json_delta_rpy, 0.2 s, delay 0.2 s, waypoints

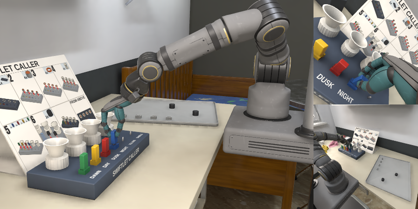R 461 314 85, -2 -1 -100, 100 -7 -2, 7, tips 13 29 104, 21 48 105, 6 49 105. Base. Camera 68 1139 395, 30 -92 -24, -95 -31 1

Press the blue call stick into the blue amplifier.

{"arm": {"position": {"x": -0.8, "y": -0.4, "z": -7.8}, "rotation": {"roll": -0.1, "pitch": 0.2, "yaw": 0.0}, "grip": 0.00, "thumb": {"thumb_x": 2.4, "thumb_y": 13.8, "thumb_z": -4.9}, "index": {"index_x": -1.9, "index_y": -7.9, "index_z": -2.9}, "middle": {"middle_x": -0.6, "middle_y": -4.7, "middle_z": -1.7}}, "base": {"forward": 0.0, "left": -0.2, "turn_left": 0.0}}
